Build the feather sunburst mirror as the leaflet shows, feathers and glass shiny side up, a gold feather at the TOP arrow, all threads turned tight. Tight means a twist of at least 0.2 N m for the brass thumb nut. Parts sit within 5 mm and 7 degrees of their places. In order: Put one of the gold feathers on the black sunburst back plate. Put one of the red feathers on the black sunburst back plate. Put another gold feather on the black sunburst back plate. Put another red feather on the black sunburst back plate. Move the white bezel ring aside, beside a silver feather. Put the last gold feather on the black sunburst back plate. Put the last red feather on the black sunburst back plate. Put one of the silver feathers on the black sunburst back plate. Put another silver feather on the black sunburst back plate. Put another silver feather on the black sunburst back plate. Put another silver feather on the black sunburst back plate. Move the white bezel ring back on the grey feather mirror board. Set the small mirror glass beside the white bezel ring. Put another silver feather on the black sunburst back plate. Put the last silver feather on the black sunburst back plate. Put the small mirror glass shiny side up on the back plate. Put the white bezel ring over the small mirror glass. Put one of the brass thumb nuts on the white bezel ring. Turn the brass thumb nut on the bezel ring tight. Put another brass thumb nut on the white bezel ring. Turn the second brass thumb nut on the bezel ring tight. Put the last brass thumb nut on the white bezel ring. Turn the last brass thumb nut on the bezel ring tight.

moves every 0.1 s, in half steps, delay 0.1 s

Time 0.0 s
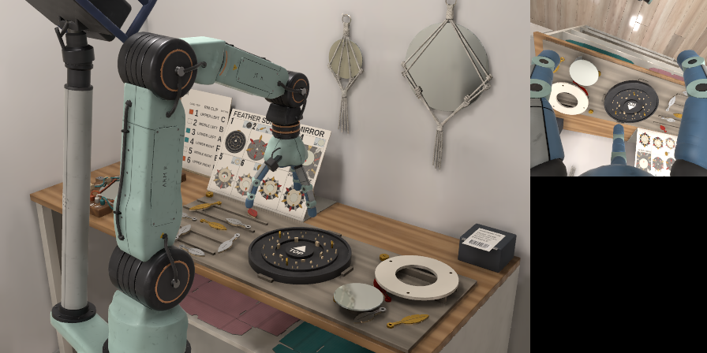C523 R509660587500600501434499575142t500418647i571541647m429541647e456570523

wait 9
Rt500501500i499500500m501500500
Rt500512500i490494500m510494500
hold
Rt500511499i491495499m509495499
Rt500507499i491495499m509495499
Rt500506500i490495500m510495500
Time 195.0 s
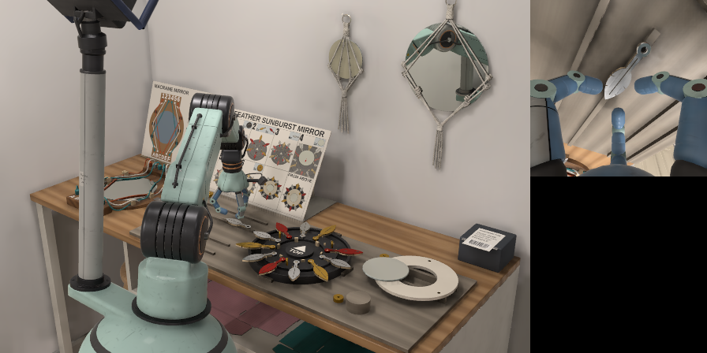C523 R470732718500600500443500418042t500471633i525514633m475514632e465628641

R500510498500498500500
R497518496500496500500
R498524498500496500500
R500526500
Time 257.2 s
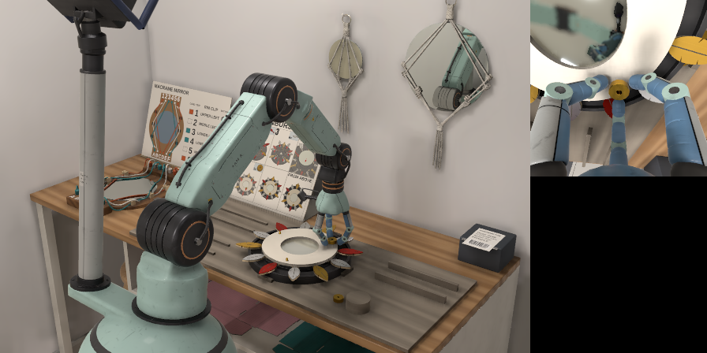C523 R541728670500600500567500574031t500476647i520512647m480512647e500611616

R500500500498396500500
R500500500498396500500
R500500500500396500500
R500500500500396500500
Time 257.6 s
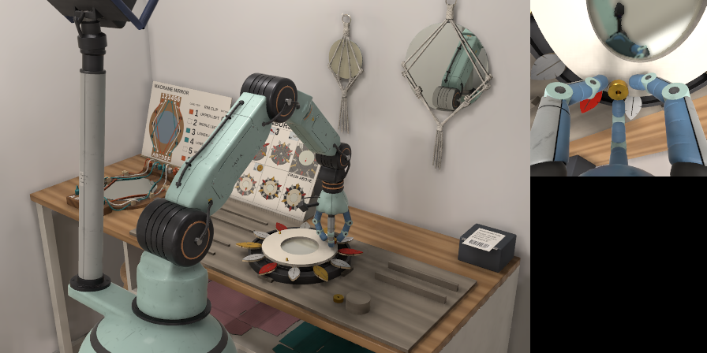C523 R541728670500600500493500600031t500476647i520512647m480512647e500611616

R500500500500396500500
R500500500500396500500
R500500500498398500500
R500500500498396500500
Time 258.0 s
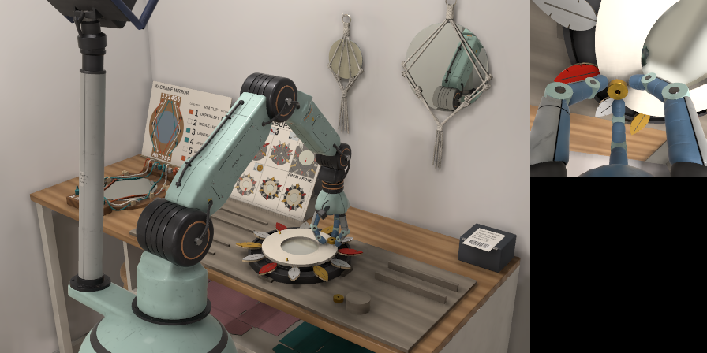C523 R541728670500600500424500565031t500476647i520512647m480512647e500611616

R500500500500396500500
R500500500500396500500
R500500500500396500500
R500500500500404500500
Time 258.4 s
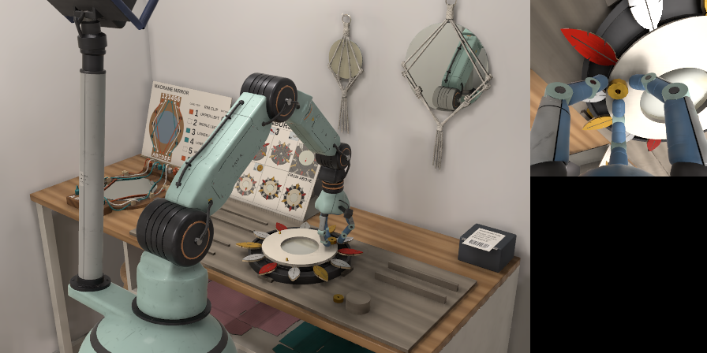C523 R541728670500600500400500491031t500476647i520512647m480512647e500611616

R500500500500440500500
hold
hold
hold
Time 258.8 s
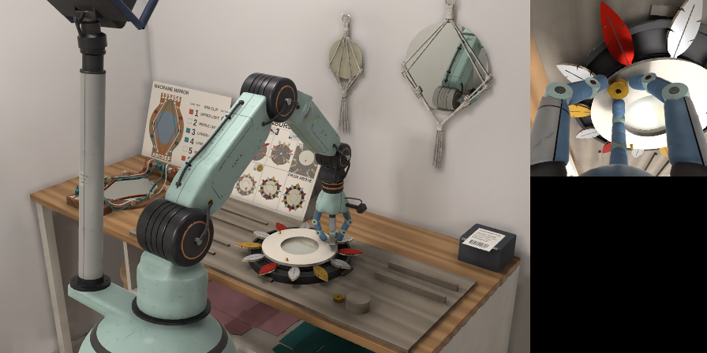C523 R541728670500600500410500456031t500476647i520512647m480512647e500611616

R500500500500504500500t500505500i495498500m505497500
R500500500500508500500
R500500500500518500500t500505500i495497500
R500500500500532500500t500500499i499500500m505497500
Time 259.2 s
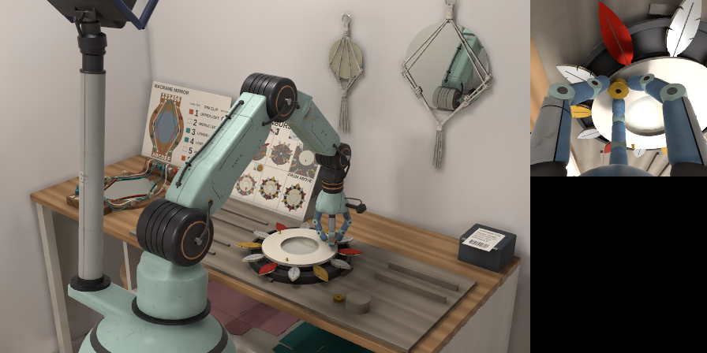C523 R541728670500600500408500460024t500479647i518510647m483510647e500611616

R500500500500560500500m503498500
R500500500500584500500t500507497i492496496m507495496
R500500500500596500500t500512496i486492493m511491493
R502500500500600500500t500516494i482489490m516487489
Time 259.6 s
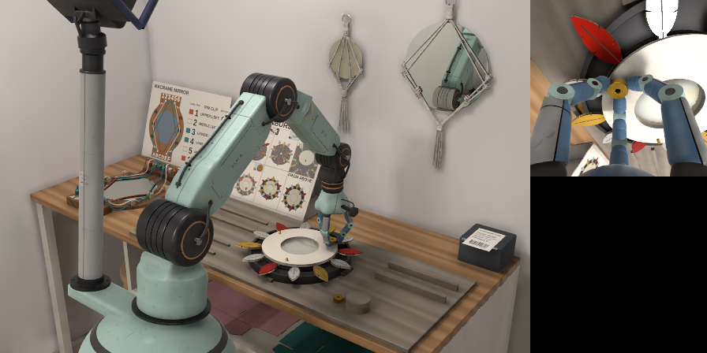C523 R541728670500600500400500510021t500480646i516509646m486510647e500611616

R502500500500598500500
R500500500500598500500m516487489
R500498498500600500500i485489491
R500498498500598500500
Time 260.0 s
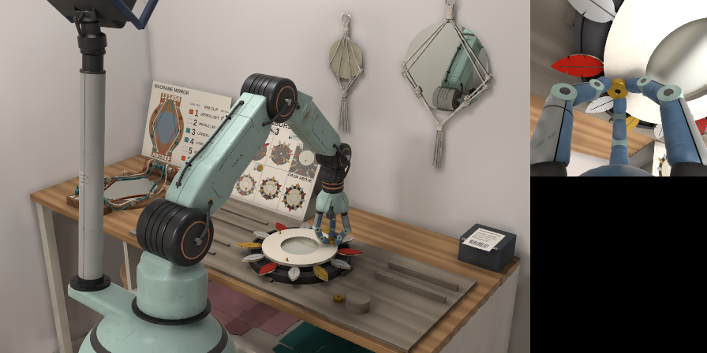C523 R541728670500600500434500575019t500481646i514509646m486510647e500611616

R500500498500600500500
R500498498500596500500
R500498498500580500500m515486489
R498498498502562500500
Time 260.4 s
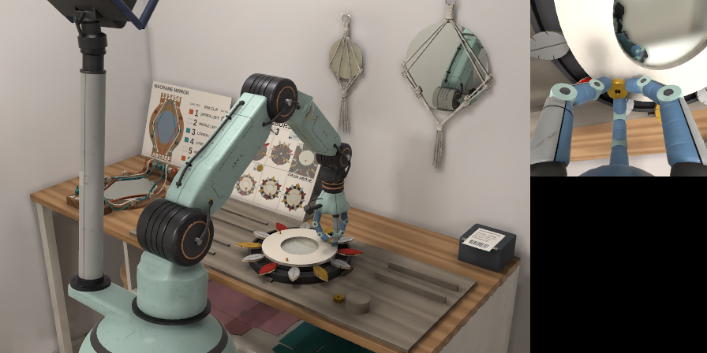C523 R542728670500600500501500600019t500481646i514509646m486510647e500611616

R498498498502554500500
R498498500500552500500
R498498500500552500500
R498498500500552500500
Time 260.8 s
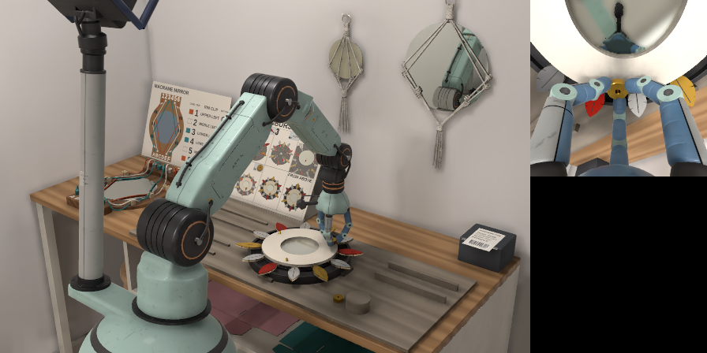C523 R542728670500600500541500591019t500481647i514509646m486510647e500611616

R498498498500552500500i486489491m515485489
R498498500500552500500
R498498500500552500500
R498498500500552500500
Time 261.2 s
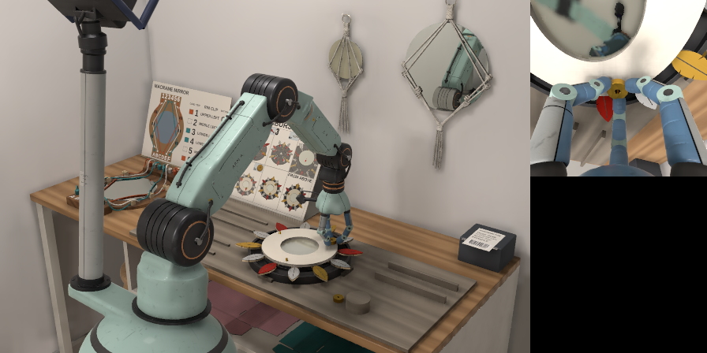C523 R542728670500600500574500568019t500481647i514509646m486509647e500611616

R498498500502552498500
R496498501502552498500
R496498501500552500500
R498498500500552500500
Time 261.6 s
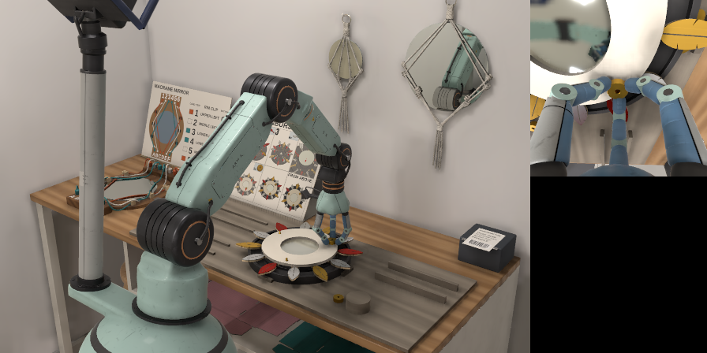C523 R542728670500600500594500534019t500481647i514509646m486510647e500611616

R498498500500552500500i486489492m514484489
R496498501500550500500
R496498503502538500500
R496498503502524500500
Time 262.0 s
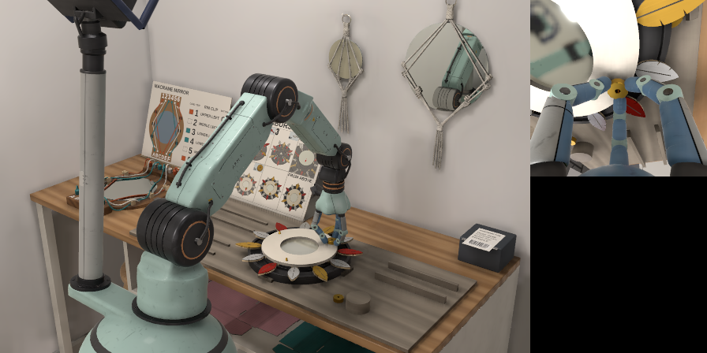C523 R542728670500600500600500497020t500481647i515508646m486510646e500611616

R500500500500494500500i485491492m513482489
R500500500498484500500
hold
hold
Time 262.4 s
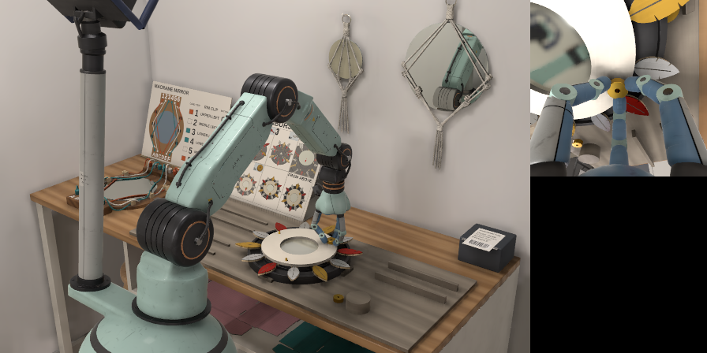C523 R542728670500600500600500497019t500481647i515508646m486509646e500611616

hold
R500500500500512500500
R500500500500524500500
R498500500500526498500t500515493i485492492m512482489
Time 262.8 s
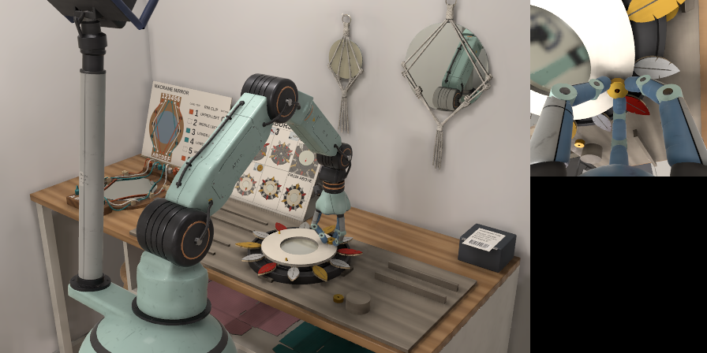C523 R542728670499600500599501489020t500480647i515508646m487509646e501611616

R498500500500526498500
R500500500500528500500
R500500500500528500500
R500500500500528500500
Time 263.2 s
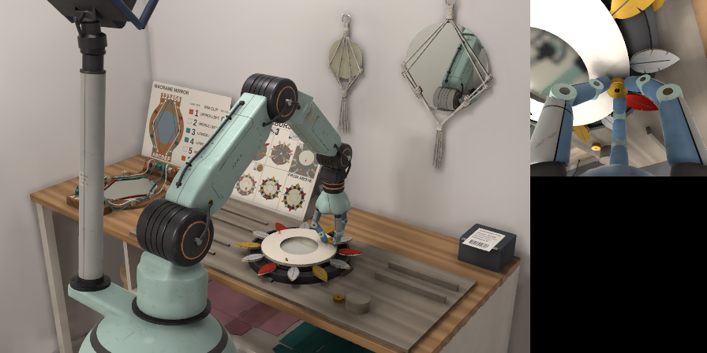C523 R542728669500600500595500470020t500480647i516507646m487509646e501611616

R498500500500526500500i485494492m511481489
R498500502500520500500
R500500502500512498500
R500500502500510498500
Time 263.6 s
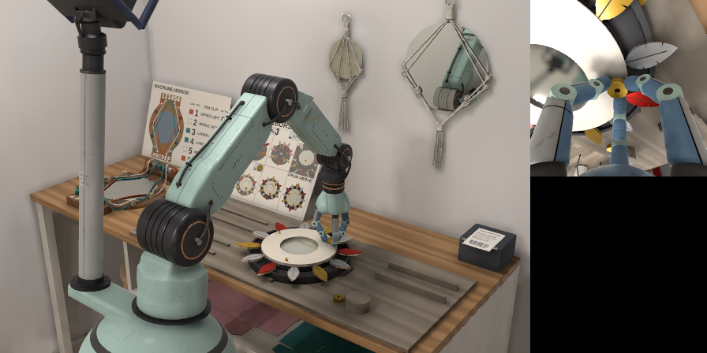C523 R542728669500600500590500456020t500480647i516507646m487510646e500611616

R500500502500510500500
R500500502500510500500
R500500502500510500500
R500500502500510500500i484495492
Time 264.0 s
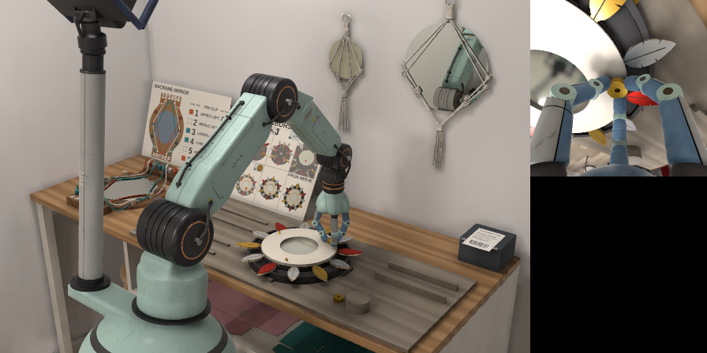C523 R542728669500600500587500451020t500480647i516507646m487510646e501611616

R500500502500510500500
R500500502500510498500
R500500500500498500500
hold
